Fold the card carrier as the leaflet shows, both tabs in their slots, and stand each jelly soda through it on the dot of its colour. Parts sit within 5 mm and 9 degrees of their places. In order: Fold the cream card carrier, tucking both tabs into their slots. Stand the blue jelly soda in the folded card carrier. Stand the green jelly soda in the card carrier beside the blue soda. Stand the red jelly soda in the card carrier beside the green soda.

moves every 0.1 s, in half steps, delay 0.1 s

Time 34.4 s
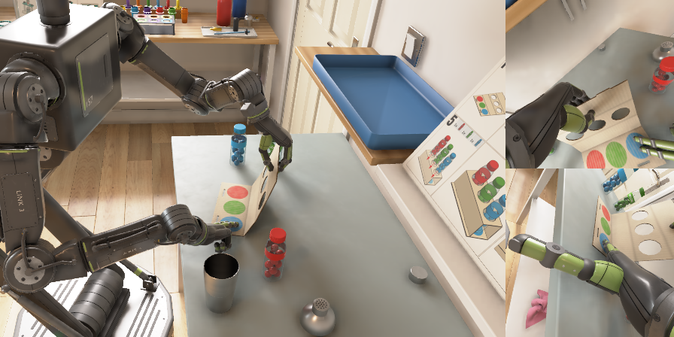C535 R497717459529595490537499593096t623504533i525652584m502661591r490538559l473536554e410677408 L527672498490598483401492507000t517451618i521439624m504440626r488436621l473414610e475660566

Ri510490513m510489514 L498506501500500500500t501489495i499507498r500502500
Ri510490513m509489513 L492504501500500494500
Ri508490513 L486504502500500487500m501513495r500502500
Ri506490513m505489514 L476504504499500477500t501489495
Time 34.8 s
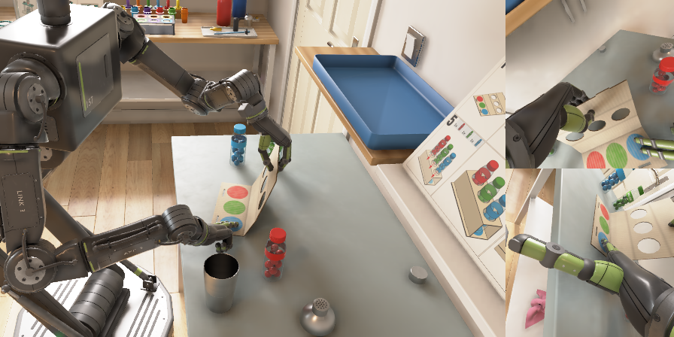C535 R497717458529595490538498592096t623504533i530652584m507661591r490538559l472536554e410677408 L527672498494598483400496508000t517451619i520439624m503440626r488437621l473414610e474661567

Ri504490513m502489514 L468504504498500469500
Ri501491513m499489514 L462506506497498465500
Ri500491513m497489514 L461506504497498465500
Ri499491513m496489514 L463508503499500465500
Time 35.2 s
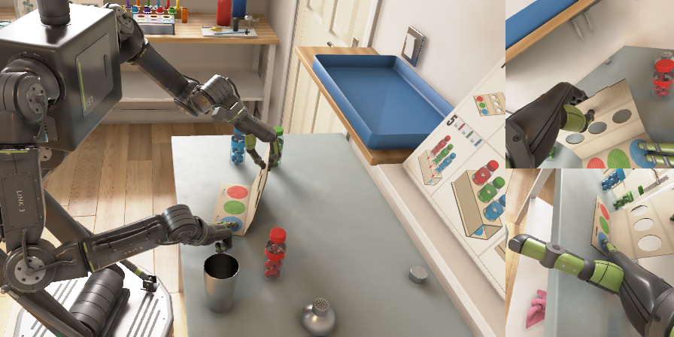C535 R497717458528595490538498592096t623504533i528652584m505661591r490538559l472536554e410677408 L521671498518596481402520507000t517450619i520438624m503440627r488438621l473414610e468665573

L466508505499500465500e460520534
Ri503491513 L464510505497498465500t501489495i500508498m502514494r500502500e460520532
Ri506490513m503489514 L464512505497498465500
Ri509490513m506489514 L461516504499500465500
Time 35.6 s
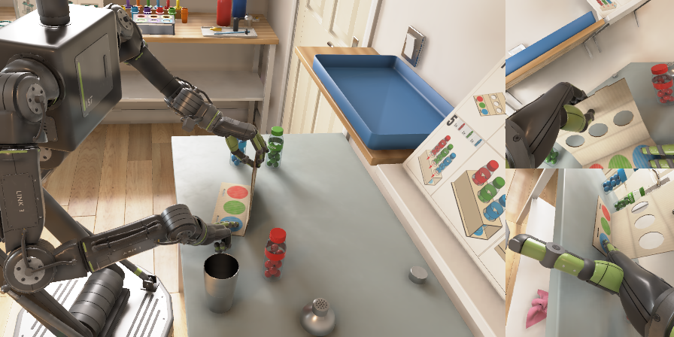C535 R496717459529595490537499593096t623504533i525652584m501661591r490538559l472536554e410677408 L514671499544587479411546506000t517450618i520438624m504440627r488438622l473414610e459670580

Ri510490513m508489514 L461520504498500463500
Ri510490513m510489514 L459524505497500463500
Ri510490513m509489513 L457528503497498465500
L459530503499498465500e452512520
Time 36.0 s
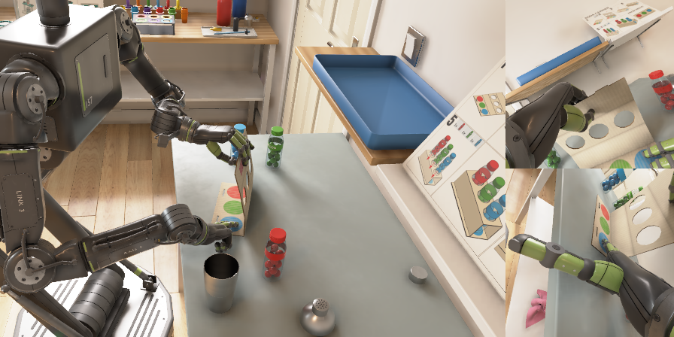C535 R497717458529595489538499592096t623504533i528652584m505661591r490538559l472536554e410677408 L505673499566571477428569505000t517450619i521438625m505440627r488438622l473414610e448675585

L461530504499500465500
Ri506490513m504489513 L469526502499500471500
Ri504490513m502490513 L477522501499500477500
Ri503490513m500491512 L489516499500500487500
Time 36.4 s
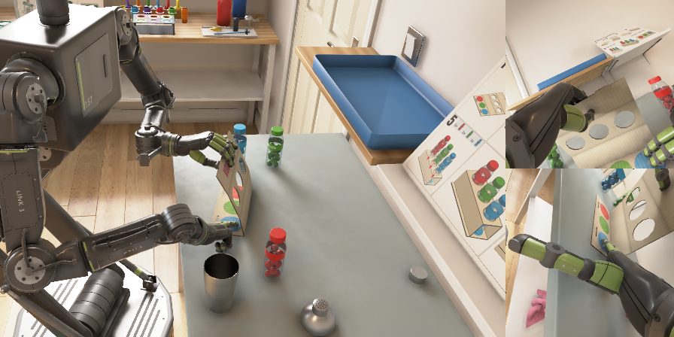C535 R497717458528595489539499592096t623504533i530652584m506661591r490538559l472536554e410677408 L497676500582553477447584504000t517450619i521438624m505441627r488438622l473414610e439677589

Ri501491513m499492511 L499510498501500496500
Rm498491512 Lt501489494i500509497m500515493r500503499
Rm499491512
Rm501491512
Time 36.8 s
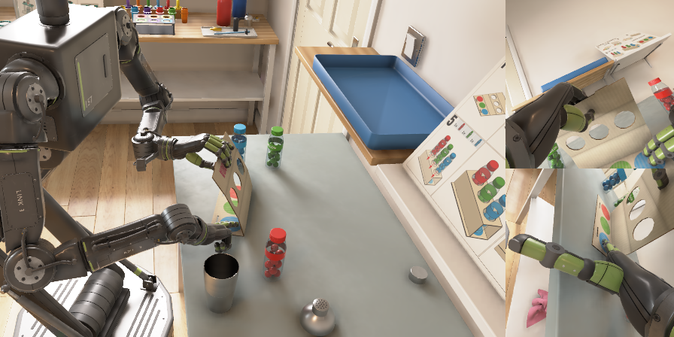C535 R497717459528595489538499592096t623504533i526652584m503661591r490538559l472536554e410677408 L496676500584549476450587503000t517450619i521438624m504441627r488438622l473415610e437677589

Ri507490513m503491513 L522510497
Ri509490513m505490513 L543516497501500497500
Ri510490513m507489514 L564534496501500496500
Ri510490513m508489514 L580556495501498497500e532496483
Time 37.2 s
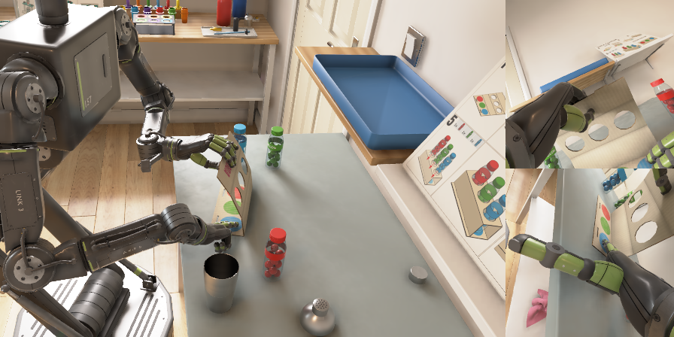C535 R496717459529595489538499592096t623504533i526652584m503661591r490538559l472536554e410677408 L500676500585547476453588503000t517448617i521437624m504440627r487438622l473415610e439677589

Ri510490513m509489514 L574564495502498499500t500493497i499511496m501513494r500504499
L552552498
Ri507490513m505489514 L525534500500500500500
Ri504490513m502489514 L511516501
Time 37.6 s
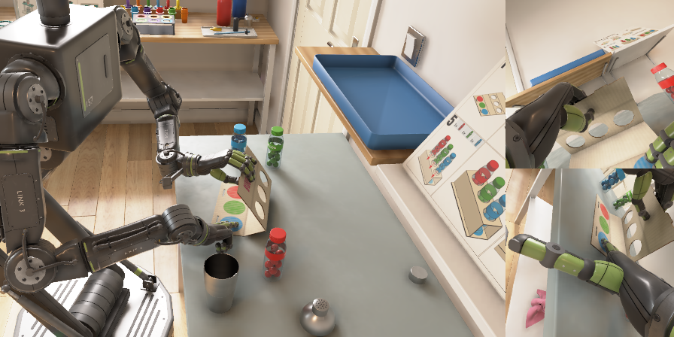C535 R497717458528595490539498592096t623504533i530652584m507661591r490538559l472536554e410677408 L512687499586545476454589503000t517449618i520438624m504440627r487438622l473415610e444676586

Ri502491513m500489514 Lt501491496i500509497
Ri501491513m498489514
Ri500491513m497489514 L507506502
L521502500501500504500
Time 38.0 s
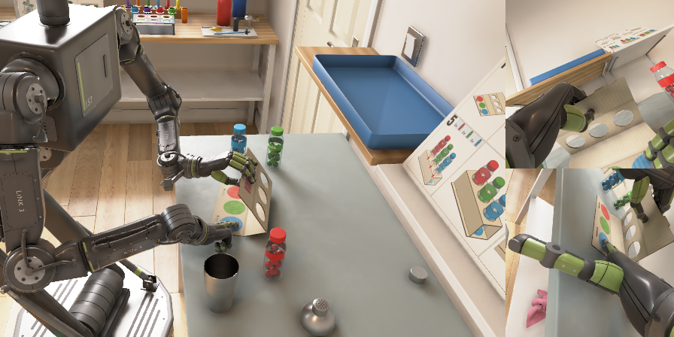C535 R497717459528595489538499592096t623504533i527652584m504661591r490538559l472536554e410677408 L513687499586545476454589503000t517449618i521438624m504440627r487438622l473415610e444676585

Ri503491513m500489514 L539500498
Ri506490513m503489514 L562498497500498506500
Ri509490513m506489514 L582498495501500508500
Ri510490513m508489514 L591508494500500500500e543488478
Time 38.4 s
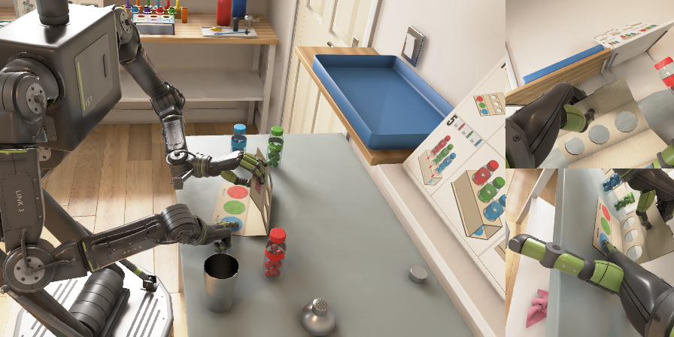C535 R496717459529595489538499593096t623504533i525652584m502661591r490538559l472536554e410677408 L521686498584548476451587503000t517450618i521437624m504441627r487438622l473415610e447676584

Ri510490513m510489514 L587524495499500490500e540492468
Ri510490513m510489513 L568530497500500487500e527496466
L550526499500500487500e519498469
Ri507490513m506489514 L529516499m500511495
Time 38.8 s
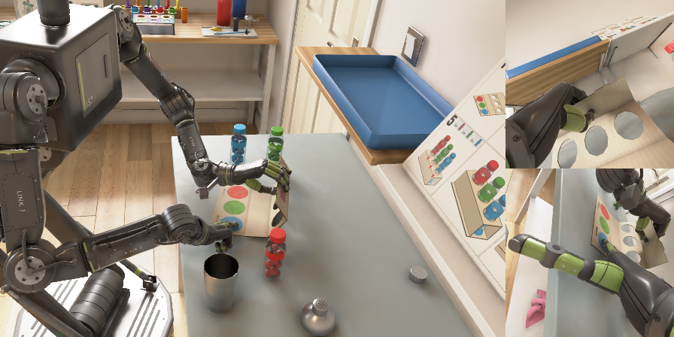C535 R497717458529595489539499592096t623504533i530652584m507661591r490538559l472536554e410677408 L537691497586545476455589504000t518450618i521438624m504441627r487439622l473415610e455674578

Ri504490513m503489514 L513504502498498494500
Ri502491513m500489514 L507498502
Ri500491513m498489514 Lt500489494
Ri500491513m497489514
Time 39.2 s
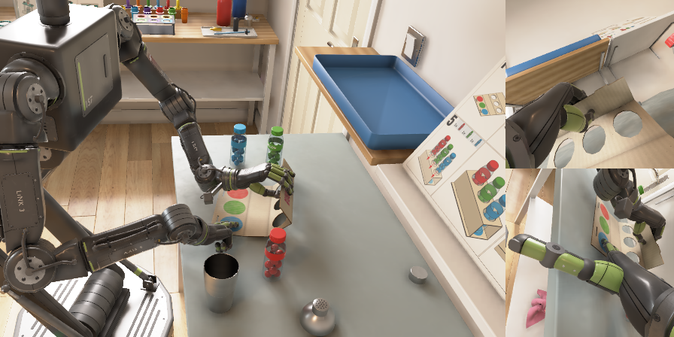C535 R497717458528595490539499592096t623504533i529652584m506661591r490538559l472536554e410677408 L539693497587542476457590503000t518450618i521438624m503441627r487439622l473415610e456674576

Ri501491513m498489514 L503494503
Ri503491513m500489514 L490484503501500496500
Ri506490513m503489514 L476474504499500492500
Ri508490513m505489514 L456462506498498488500t501488494
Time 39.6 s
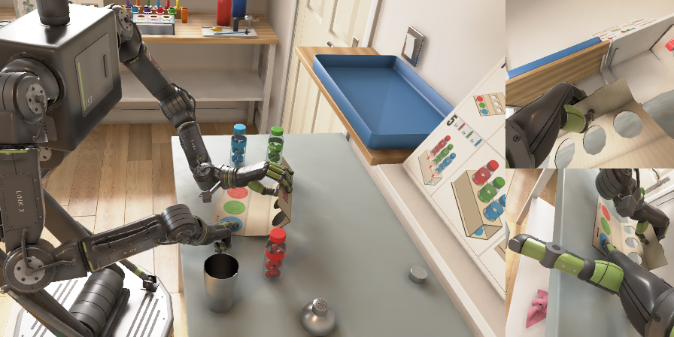C535 R497717459529595490538499593096t623504533i525652584m502661591r490538559l473536554e410677408 L537690497588541476459591504000t517450618i521438624m503441627r487439622l473415610e455674577

Ri510490513m507489514 L437456508498498488500
Ri510490513m509489514 L427460509498500488500
Ri510490513m509489514 L425472507499500490500e473506526
L437482506499498492500e478504517
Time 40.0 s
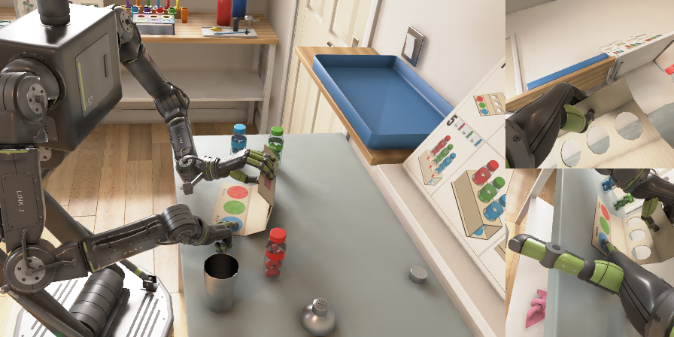C535 R497717458529595490538499592096t623504533i529652584m505661591r490538559l472536554e410677408 L523682498591534475466594503000t517450618i521438624m503441627r487439622l473415610e450675582

Ri507490513m505489514 L455488504
Ri505490513m503489514 L478494503
Ri503490513m501489514
Ri501491513m499489514
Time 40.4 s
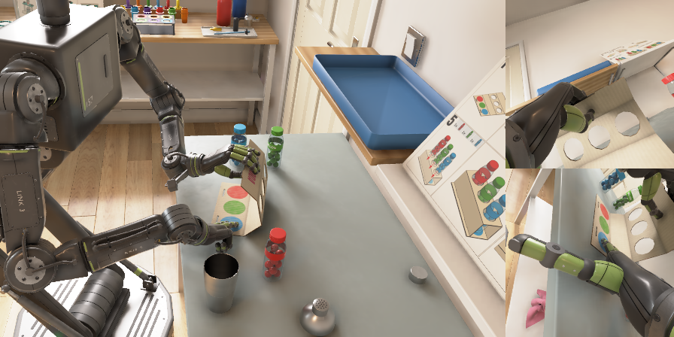C535 R497717458528595490539498592096t623504533i530652584m506661591r490538559l472536554e410677408 L515679499592531476469595503000t517450618i521438624m503441627r487439622l473415610e447675585

Ri500491513m497489514
Ri500491513m497489514
Rm499489514
Ri504490513m501489514
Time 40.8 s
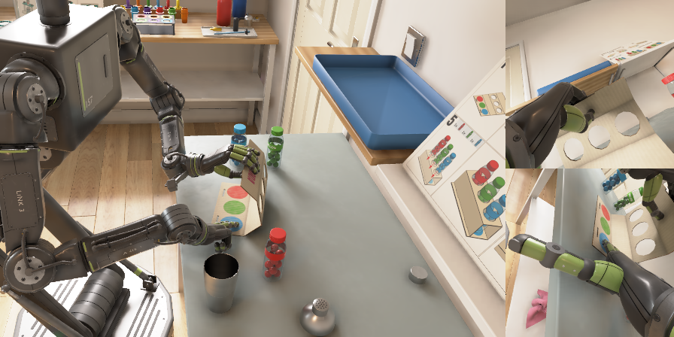C535 R496717459529595490538499593096t623504533i525652584m502661591r490538559l472536554e410677408 L515679499592531476469595503000t517450618i521438624m503441627r487439622l473415610e446675585

Ri507490513m504489514 L504502501
Ri510490513m507489514
Ri510490513m509489514
Ri510490513m510489514
Ri509490513m509489513 Lt501488494i500507498
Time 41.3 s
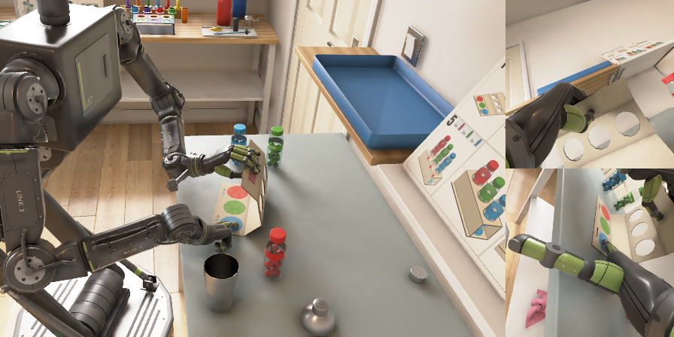C535 R497717459529595490538499592096t623504533i528652584m504661592r490538559l472536554e410677408 L515679499592531476469595503000t517450618i521438624m503441627r487439622l473415610e447675585

Lt500494497i500503499m501505498r500501500
Ri506490513m505489514 Lt500501500i500499500m500499500r500499500
Ri504490513m502489514 Lt500503500i500498500m500498500r500498500
Ri502491513m500489514 Lt500505501i500496500m500496499r500496500l500497500
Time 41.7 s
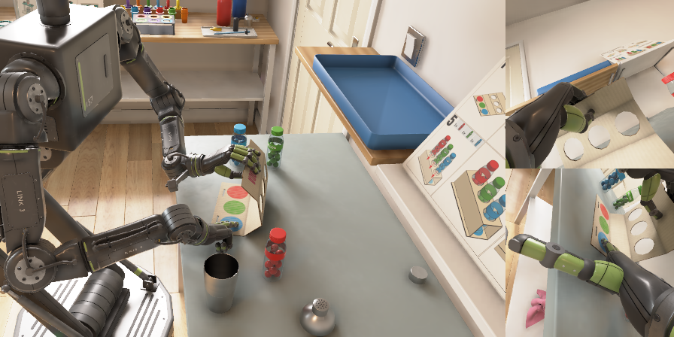C535 R497717458528595490539499592096t623504533i530652584m507661591r490538559l473536554e410677408 L515680499592531476469595503000t517451618i521437624m503439628r487438622l473415610e447675585

Ri500491513m498489514 Lt499517504i500488501m500487499r500488499l500492498
Ri500491513m498489514 Lt498534506i500475501m500474498r500482500l499488496
Ri501491513m498489514 Lt498538505i500472501m501478499r500478500l500489495
Rm500489514 L502500499t499529503m501484499r500482500
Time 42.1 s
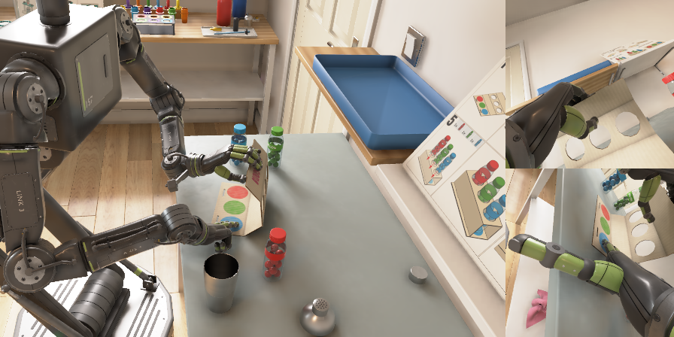C535 R497717459528595490538499592096t623504533i526652584m503661591r490538559l472536554e410677408 L515680499592531476469595502040t516474623i521418626m503421626r487423622l472405607e446676585

Ri505490513m503489514 Li500494499m501492499l500493496
Ri508490513m506489514 Lt500506500i500503500
Ri510490513m508489514 Li500504500m500498500l499497499
Ri510490513m509489514 Ll499500500
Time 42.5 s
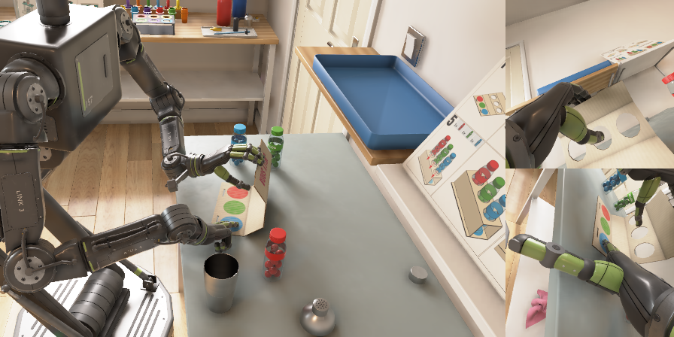C535 R497717459529595490538499593096t623504533i526652584m502661591r490538559l472536554e410677408 L515680499592531476469595502072t515496625i521407625m504409625r487409622l473401605e446676584

Ri510490513m509489513 L500496500501500504500t500501500l500503502
L496492501501500510500l500506503
Ri507490513m506489514 L488482502502500520500l500506503
Ri505490513m504489513 L480472502503498530500l500504502
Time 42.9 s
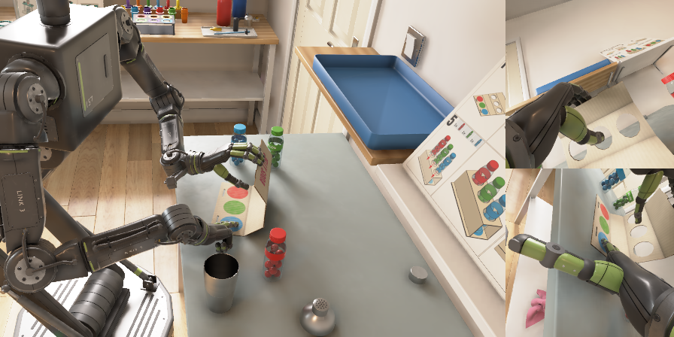C535 R497717458528595490539499592096t623504533i530652584m507661591r490538559l473536554e410677408 L514679499590536476464593503073t515497625i521409626m504409625r487409622l472404607e446675585

Ri503490513m501489513 L479462500504498539500
Ri501491513m499489514 L480456498505496547500e511502488
Ri500491513m498491512 L490452495506496553500e532500469
Ri501491513m498493510 L499450490509498554500e548498447
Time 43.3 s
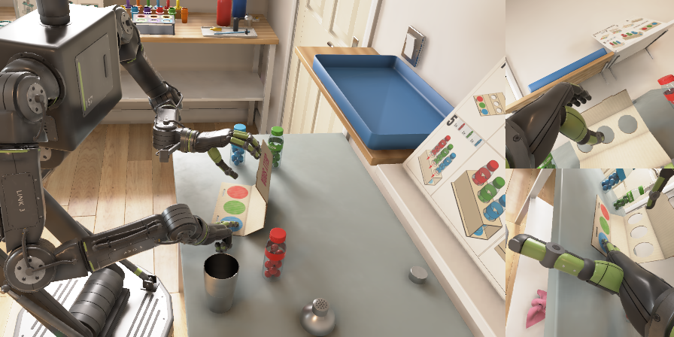C535 R497717459528595489539499592096t623504533i528652584m504661591r490538559l472536554e410677408 L509671499575563480437577504073t515497625i521409626m504409625r487409622l472407608e446676585

L506454486509498554500e558494427
Ri505491513m502493510 L511462482511498553500e564488412
Ri507490513m504492511 L514470477511498553500e566478405
Ri510490513m507492512 L515478474511498553500
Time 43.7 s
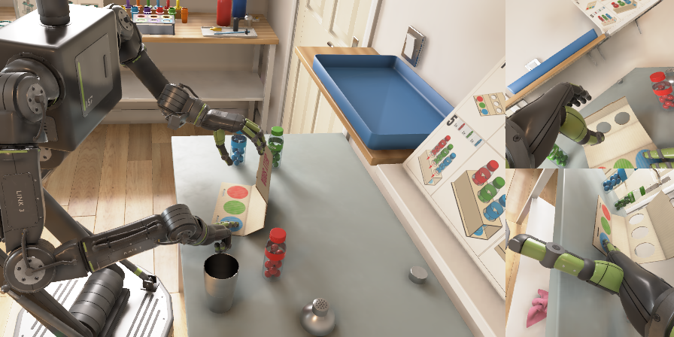C535 R497717458528595489538499593096t623504533i525653583m502662590r490538559l472536554e410677408 L509662496545588486412547507073t515497625i521409626m504409625r487409622l472407608e457674570

Rm508491512 L515486474512498549500
Ri510490513m509490513 L512492473512500542500e551458435
Ri509490513m507489514 L510496474510502539500e582416488
L514496477508500539500e597388519
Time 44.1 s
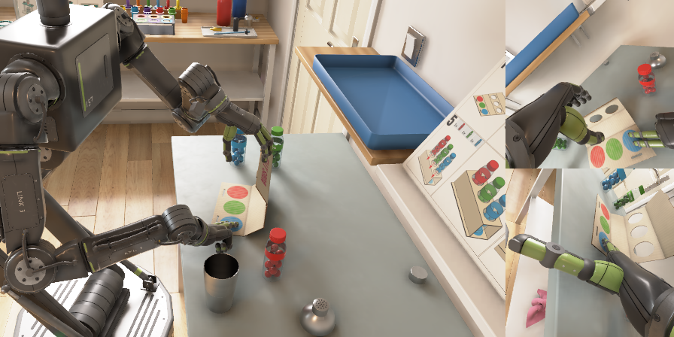C535 R497717458528595489539499592096t623504533i529653583m506662590r490538559l472536554e410677408 L511660489512599495401513509073t515497625i521409626m504409625r487409622l472407608e469667552

Ri506490513m503489514 L514496485508496537500e573398512
Ri504491513m501489514 L509496489507496527500e539438496
Ri501491513m499489514 L506498492504498518500e519466494
Ri500491513m497489514 L503500497501500510500
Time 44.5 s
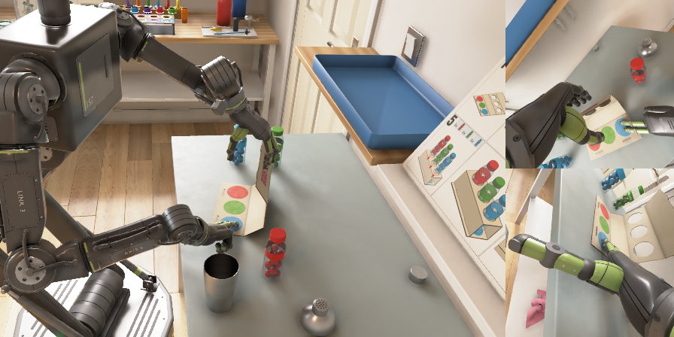C535 R497717458528595490539499592096t623504533i530652583m506661591r490538559l472536554e410677408 L512659486490600501401490508073t515497625i521409626m504409625r487409622l472407608e485647554

Ri499491513m497489514
hold
Ri503491513m500490514
Ri506490513m503490513
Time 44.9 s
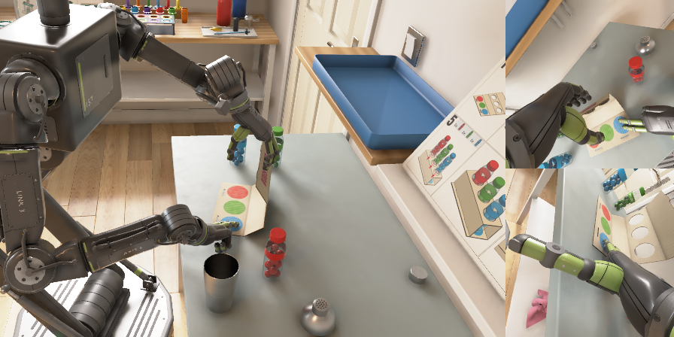C535 R497717459528595489537499593096t623504533i525653583m501661590r490538559l472536554e410677408 L512659486486599501401486507073t515497625i521409626m504409625r487409622l472407608e486645553

Ri509490513m506489514 Lt500502500i501498500m500499500r500501500
Ri510490513m509489514 Lt500506500i501493500m501495500r500516497l501508502
Ri510491512m510489514 Lt500511499i502491500m501490500r501538482l504531499
Ri510491511m509489513 Lt500513499i502491500m502487500r502547459l507552479
Ri508492511 Li502494500m502490500r503532450l506544455
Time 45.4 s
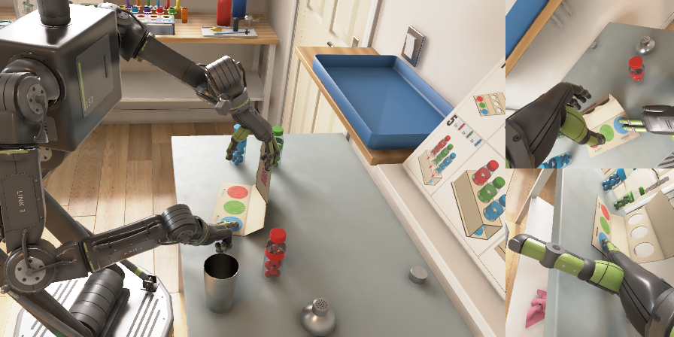C535 R497717458529595490538499592096t623504533i529652583m505661591r490538559l473536554e410677408 L512660486486599501401486507084t515503625i522403626m505404626r487428617l474419610e486646553

Ri506492511m505489514 Lt500505499i501495499r501513464l502520456
Ri504493510m502491512 Ll500501473
Ri502493511m500491512 Li500497499r500500496l500499493
Ri500493511m498491512 Ll501500498
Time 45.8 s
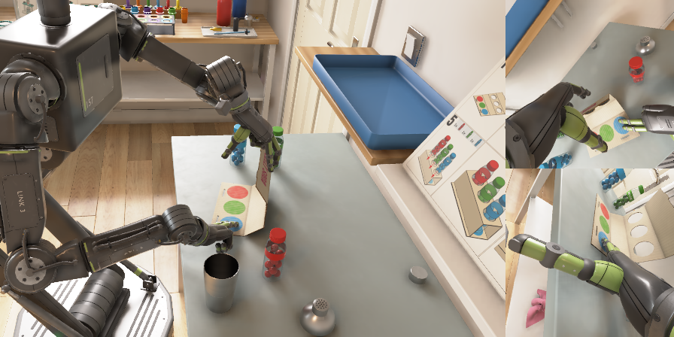C535 R497717458528595489539499592096t623504533i530653582m507662590r490538559l472536554e410677408 L512660486486599501401486507096t515512623i524396625m507394626r490460568l478461563e486646553

Ri499493511m497492512 L504502501499500504500l501500498
Ri500491513m497492512 L513506500501500510500e507486502
Rm499492512 L521512500502500520500e514474504
Ri505491513m502490514 L529516499502500527500l500500499e515468501
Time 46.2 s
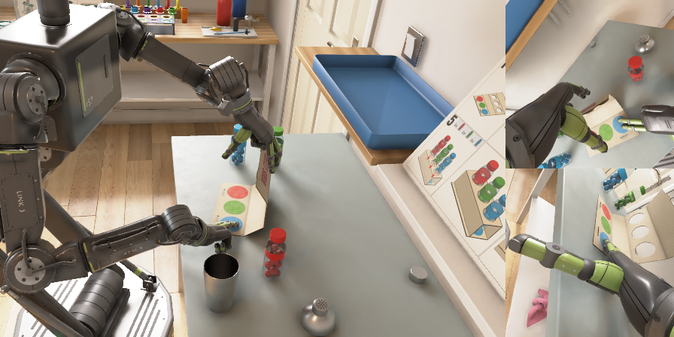C535 R497718458528595489538499593096t623504533i525653582m502663589r490538559l472536554e410677408 L513660486482598501402482508096t515512623i524394624m507394626r490460566l479461560e486644553

Ri508490513m506490514 L534520500502500531500e514468498
Ri510490513m508490514 L535520499502500533500e512466492
Ri510490513m510489514 L535522499502500533500e512464486
Ri510492511m510489514 L533520498502500531500e512462479
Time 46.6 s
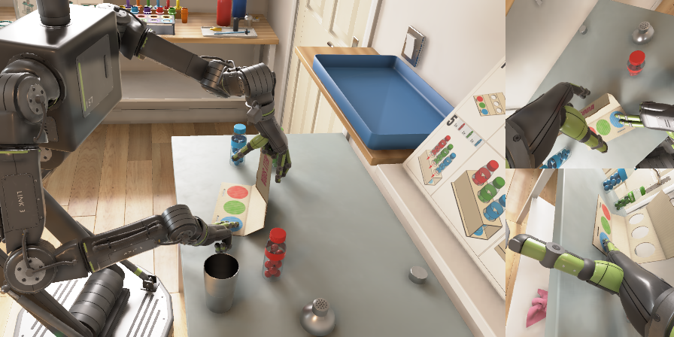C535 R497717458528595489538499593096t623504533i527653582m504662590r490538559l472536554e410677408 L519664485460592504408460507096t515512623i524394624m507394626r490460566l479461560e490637552

Ri509493509 L529522499502500531500e510466472
Ri507495508m506489514 L523526501502500531500e505470469
Ri504495508m503489514 L507532502501500529500e502480474
Ri502496507m500490514 L490536503501498523500e500494485
